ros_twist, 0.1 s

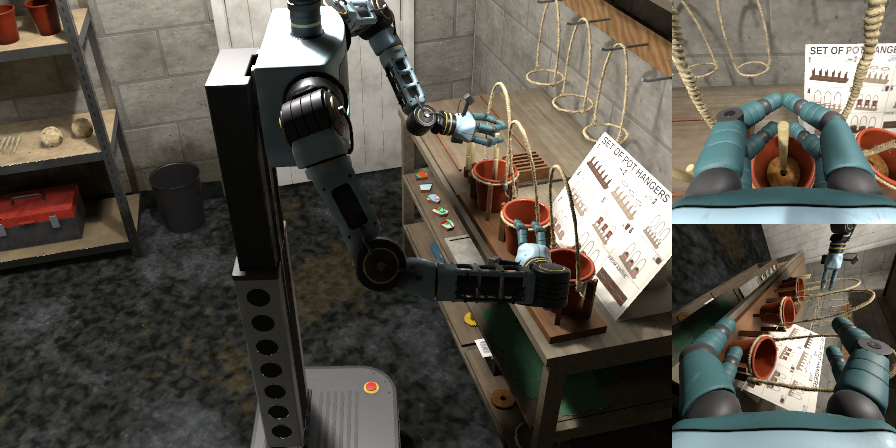R 475 -177 1012, -3 92 -38, 18 38 91, 100, tips 19 -58 131, 19 58 131, -19 58 131, -19 -58 131. L 509 342 1010, 95 15 -27, 16 -99 0, 0, tips 18 5 131, 19 -8 131, -19 -13 131, -19 12 131. Base. Camera 190 -1320 1931, -7 81 -59, 100 4 -7

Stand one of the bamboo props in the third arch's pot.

right_twist: {linear: {x: 0.000, y: 0.000, z: 0.000}, angular: {x: 0.00, y: 0.00, z: 0.00}}
right_gripper: {position: 0.100}
right_thumb: {thumb_x: 0.000, thumb_y: 0.000, thumb_z: 0.000}
right_index: {index_x: 0.000, index_y: 0.000, index_z: 0.000}
right_middle: {middle_x: 0.000, middle_y: 0.000, middle_z: 0.000}
right_ring: {ring_x: 0.000, ring_y: 0.000, ring_z: 0.000}
left_twist: {linear: {x: 0.002, y: -0.001, z: -0.024}, angular: {x: 0.00, y: 0.00, z: 0.00}}
left_gripper: {position: 0.000}
left_thumb: {thumb_x: 0.000, thumb_y: 0.000, thumb_z: 0.000}
left_index: {index_x: 0.000, index_y: 0.000, index_z: 0.000}
left_middle: {middle_x: 0.000, middle_y: 0.000, middle_z: 0.000}
left_ring: {ring_x: 0.000, ring_y: 0.000, ring_z: 0.000}
cmd_vel: {linear: {x: 0.000, y: 0.000}, angular: {z: 0.00}}
